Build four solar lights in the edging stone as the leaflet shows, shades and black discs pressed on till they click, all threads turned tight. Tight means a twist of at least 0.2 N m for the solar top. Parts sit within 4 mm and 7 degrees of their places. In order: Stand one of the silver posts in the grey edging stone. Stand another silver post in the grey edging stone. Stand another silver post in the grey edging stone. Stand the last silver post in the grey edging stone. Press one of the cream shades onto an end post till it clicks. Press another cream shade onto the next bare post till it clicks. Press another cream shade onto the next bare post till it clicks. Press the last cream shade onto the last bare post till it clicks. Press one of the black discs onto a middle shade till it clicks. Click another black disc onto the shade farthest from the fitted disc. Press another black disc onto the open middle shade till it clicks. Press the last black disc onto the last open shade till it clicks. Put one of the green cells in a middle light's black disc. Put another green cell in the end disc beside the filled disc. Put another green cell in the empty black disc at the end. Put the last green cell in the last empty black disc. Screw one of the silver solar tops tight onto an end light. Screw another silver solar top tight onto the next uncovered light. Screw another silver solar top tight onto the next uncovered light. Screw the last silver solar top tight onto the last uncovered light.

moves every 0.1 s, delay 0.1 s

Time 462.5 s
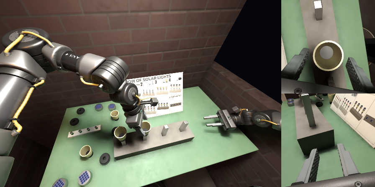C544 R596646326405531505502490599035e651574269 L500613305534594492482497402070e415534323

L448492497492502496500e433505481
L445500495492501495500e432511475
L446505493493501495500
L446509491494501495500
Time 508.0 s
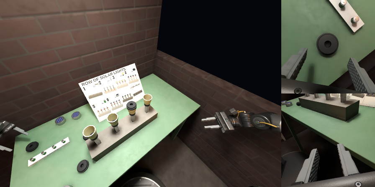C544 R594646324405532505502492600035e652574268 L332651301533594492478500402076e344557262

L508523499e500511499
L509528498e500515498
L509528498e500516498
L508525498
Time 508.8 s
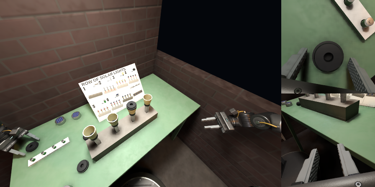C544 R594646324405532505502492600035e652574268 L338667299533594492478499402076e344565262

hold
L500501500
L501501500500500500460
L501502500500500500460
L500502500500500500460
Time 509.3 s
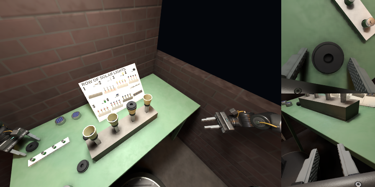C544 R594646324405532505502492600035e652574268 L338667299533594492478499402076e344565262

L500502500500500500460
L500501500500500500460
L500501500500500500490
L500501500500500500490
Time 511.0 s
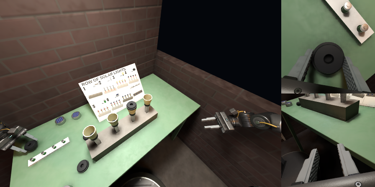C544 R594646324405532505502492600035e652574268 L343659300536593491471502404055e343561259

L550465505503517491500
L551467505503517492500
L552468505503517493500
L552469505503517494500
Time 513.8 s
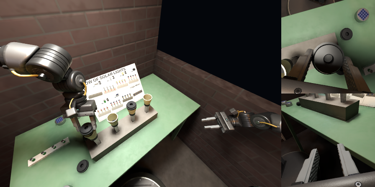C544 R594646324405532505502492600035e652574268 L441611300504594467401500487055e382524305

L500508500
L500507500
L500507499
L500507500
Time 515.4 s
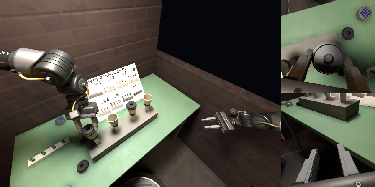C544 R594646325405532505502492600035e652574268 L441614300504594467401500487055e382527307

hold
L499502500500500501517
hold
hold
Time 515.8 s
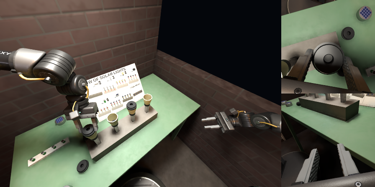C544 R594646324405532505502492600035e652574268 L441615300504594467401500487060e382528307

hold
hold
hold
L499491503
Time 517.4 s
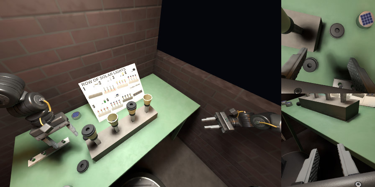C544 R594646324405532505502492600035e652574268 L415634289527594480427506431076e348548271

L509546471496481502500
Re500500499 L509538477496484502500e499527501
L507528485497489502500
L504516493499494502500
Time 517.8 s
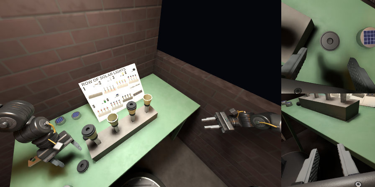C544 R594646324405532505503492600035e652574268 L417648279529594481443500418076e347558271

hold
hold
hold
hold
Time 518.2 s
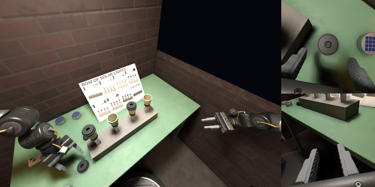C544 R594647324405532505502492600035e651574268 L418651278528594481446499416076e347559271

L502510498
L505520497
L507528495
L508529495
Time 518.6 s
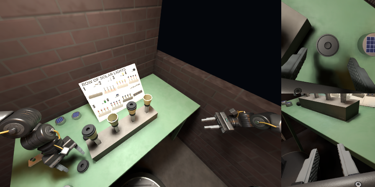C544 R594646324405532505502492600035e652574268 L419655278528594481446499416076e349563274

L507527495
L506522496
L505517497e502516501
L504513497
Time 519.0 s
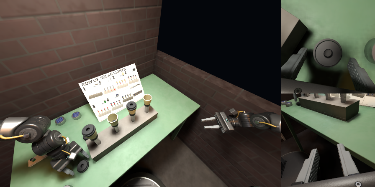C544 R594646324405532505502492600035e652574268 L422666276528594481445499416076e351570277

L502508498
hold
L500501500500500499500
L500501500500500499460
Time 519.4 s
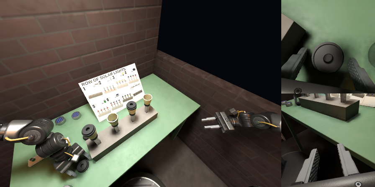C544 R594646324405532505502492600035e652574268 L423667275528594481446500416076e351571277

L500502500500500500460
L500502499500500500460
L500502499500500500460
L500501500500500500460
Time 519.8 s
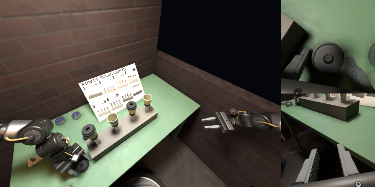C544 R594646324405532505502492600035e652574267 L423667275529594481446500416056e351572276

L500501500500500500490
L500501500500500500490
L500501500500500500490
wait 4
L499491501
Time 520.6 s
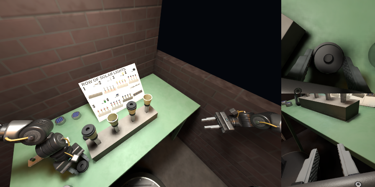C544 R594646324405532505502492600035e652574268 L423667275528594481445500416056e351572277

L497480504501500500500
L491467514502499500500
L487459524502498499500
L485455531502498499500
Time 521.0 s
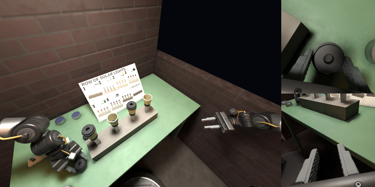C544 R594646324405531505502492600035e652574268 L420655280529594484447502415056e348564272

L487455533502498499500
L490454535502498500500e498473496
L493453536501497500500e502473502
L498453536501497500500e504474507
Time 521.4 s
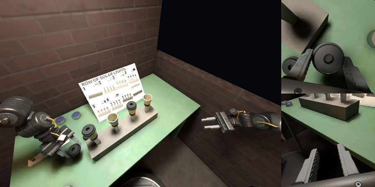C544 R594646324405532505502492600035e652574268 L416639292530594487449505414056e347554269

L503454536501497499500e507476511
L511454535
L518455534500498499500
L527459530500497500500
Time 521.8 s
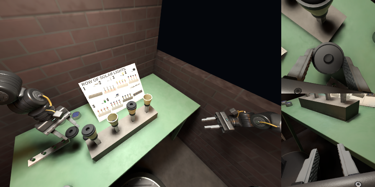C544 R594646324405532505502492600035e652574268 L419618308532594489452506412056e351544276

L535463527499497500500
L544470521499497500500
L550476517499497500500e533477537
L555485511499497500500e536480537
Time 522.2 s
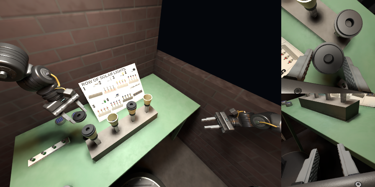C544 R594646324405532505502492600035e652574268 L436605317532594490456505410056e362535290

L557493506498498500500e538485537
L558503501497498500500
L553511498497497500500
L540518497498497500500
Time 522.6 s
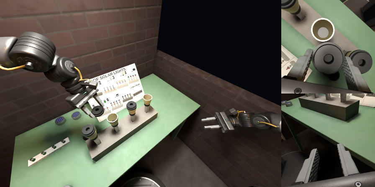C544 R594646324405532505502492600035e652574268 L458605318531594487459501409056e378531305

L525519497498498500500
L510513498
hold
hold
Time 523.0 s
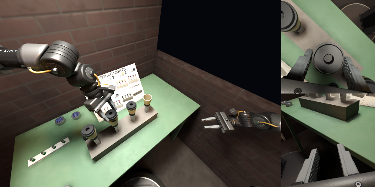C544 R594646324405532505502492600035e652574267 L465610317531594486461499408056e384534310

L499501500
hold
L500503501
L499505501
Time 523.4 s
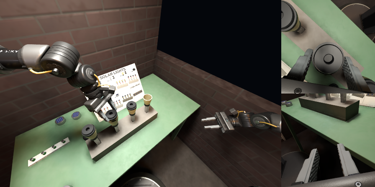C544 R594646324405532505502492600035e652574268 L464610317531594486461499408056e384535310

L499506501
L499507501
L500507500
L500507500
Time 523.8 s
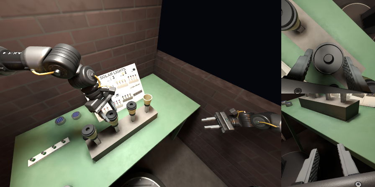C544 R594646324405532505502492600035e652574268 L464612318531594486461499408056e384536310

L500507500
L500507500
L500507499
L500507500
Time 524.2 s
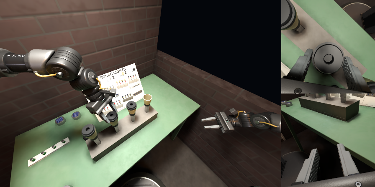C544 R594646324405532505502492600035e652574268 L464614318531594486461500408056e384538311

L499509500
L499511500
L499513500
L499515500
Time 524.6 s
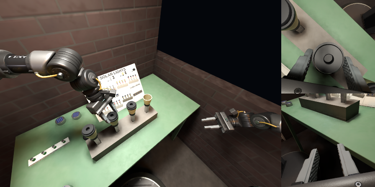C544 R594646325405531505502492600035e651574268 L464615318532594486461500408056e383539312

L499502501500500500500
hold
hold
hold
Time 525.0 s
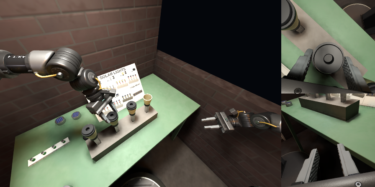C544 R594646324405532505502492600035e652574267 L464614318532594486461499408056e383538311

hold
hold
L499502500500500500516
hold
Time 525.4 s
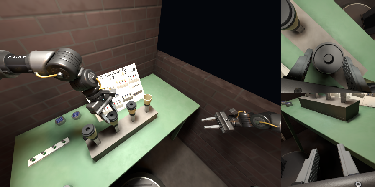C544 R594646324405532505502492600035e652574268 L464614318532594486461500408056e383539311

hold
L500502499501500501500
hold
L500500500
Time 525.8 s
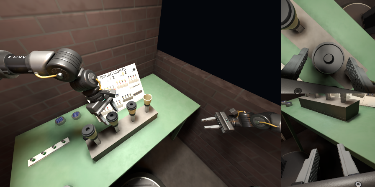C544 R594646324405532505502492600035e652574268 L464615317531594487461500408072e384539311

hold
hold
hold
L496492501
L491485503500500500504
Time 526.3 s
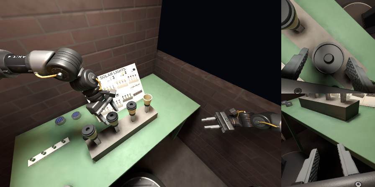C544 R594646324405532505502492600035e652574267 L464614318531594486461500408072e383538310

L481490511501500500500
L471504518
L463522518501501499500
L459534514
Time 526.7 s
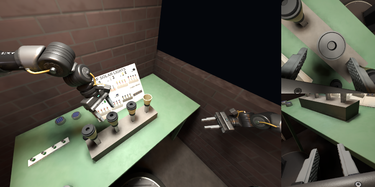C544 R594646324405531505502492600035e652574268 L454614323532594487460501408076e376539306

L456539507501499499500e471522480
L455538502e472520478
L455536497501497500500e472518475
L455535494501496500500
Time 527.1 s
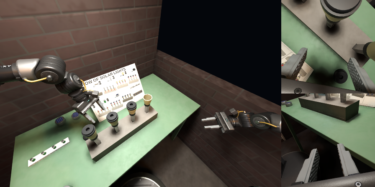C544 R594646324405532505502492600035e652574268 L436629325533594489462502408076e365548298

L454535491500495500500
L453534488500494501500
L454533485499493501500
L458532484499492501500
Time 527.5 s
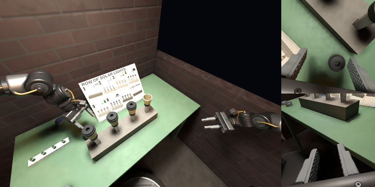C544 R594646324405532505502492600035e652574268 L418642320534594491469502405076e355555285

L470528487499492501500
L481523490499493501500
L492513495
L497506498500499501500
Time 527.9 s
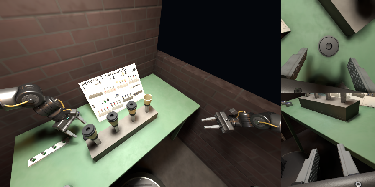C544 R594646324405532505502492600035e652574268 L409650316534594492478500403076e351560278

hold
hold
hold
L504510500
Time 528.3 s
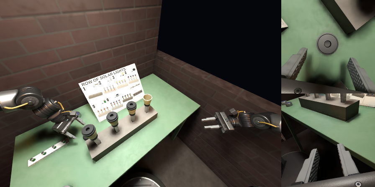C544 R594646324405532505502492600035e652574268 L409651316533594493478500403076e351560278

L508519500
L510527499e507511512
L510528499e507511511
L509526498e506512508
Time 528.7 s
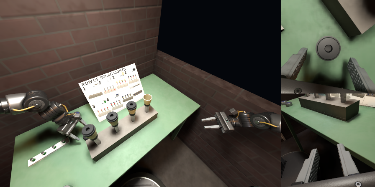C544 R594646324405532505502492600035e652574267 L413660316533594492478500403076e353563282

L507522498e505512506
L505517498e504507505
L504514499
L503508499
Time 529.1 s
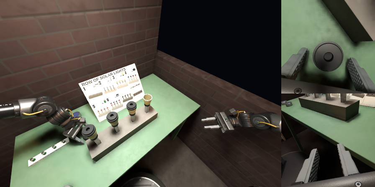C544 R594646324405532505502492600035e652574268 L415667315533594492478500403076e355567285

hold
L500501500
L499500500500500500460
L500501500500500500460
L500502500500500500460
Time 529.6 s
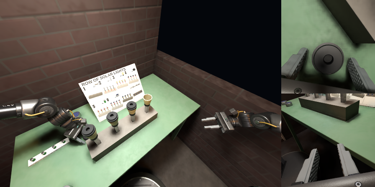C544 R594646324405532505502492600035e652574268 L415667315533594492478500403076e355568285

L500502500500500500460
L500501500500500500460
L500501500500500500490
L500501500500500500490
L500501500500500500490
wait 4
L501490501
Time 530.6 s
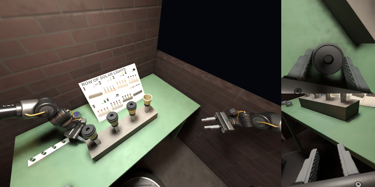C544 R594646324405532505502492600035e652574268 L415667315533594492478500403056e355568285

L505479504
L515468514501499499500
L527464522
L536463529
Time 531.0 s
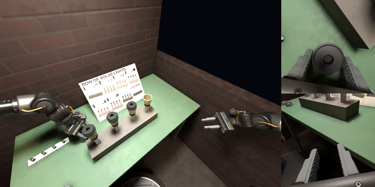C544 R594646325405532505502492600035e652574268 L421656320534594494479501402056e357563288

L540466532500500499500
Re500498500 L541470532e528482533
L541471532500499499500e530482533
L543471531501499499500e532482531
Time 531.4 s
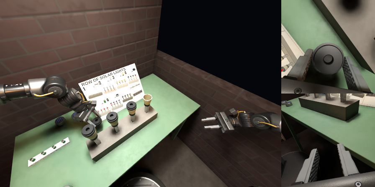C544 R594646324405532505502492600035e652574268 L439642334535594494479501402056e368556300

L545471531
L545472529500499499500
L545472529
L546473527500499500500
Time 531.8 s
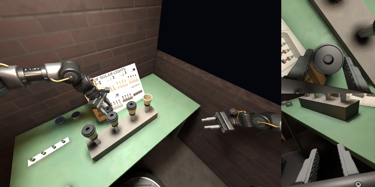C544 R594646324405532505502492600035e652574268 L454631344536593494480501402056e382550312

L547474525501499500500
L548474523501498500500
L550473521e548480518
L551473519500498500500
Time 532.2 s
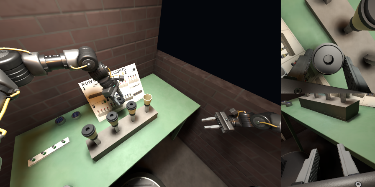C544 R594646324405532505502492600035e652574268 L473620354536593495482502402056e400544320

L552473516
L552475511500498501500
L553476505
L554481495500498501500
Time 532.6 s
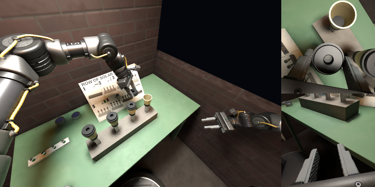C544 R594646324405532505502492600035e652574268 L495610358535594496484501401056e421537324

L551487486500498501500
L537499483
L521509485500499500500
L507511491
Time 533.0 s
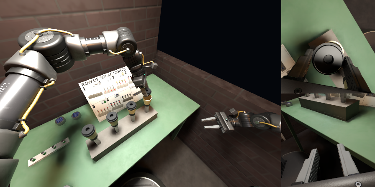C544 R594646325405531505502492600035e651574268 L510608353534594496486501401056e432537326

hold
L499502500
hold
hold
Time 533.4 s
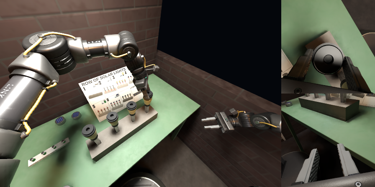C544 R594646324405532505502492600035e652574268 L511609352534594496487501401056e433538326

L499502500
L499504499
L499506499
L500507499e501499500
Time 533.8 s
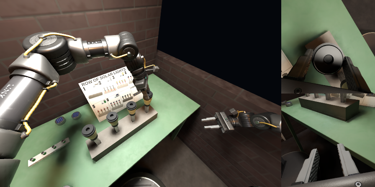C544 R594646324405532505502492600035e652574268 L511611352534594496487501401056e433539326

L500508499
L500507499
L499507500
L499507501
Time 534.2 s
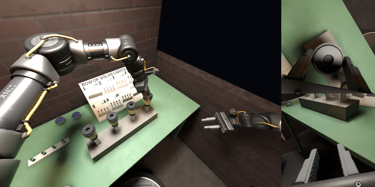C544 R594646324405532505502492600035e652574268 L511613352534594496487501401056e432540326

L499508500
L500507500
L500508499
L500510500
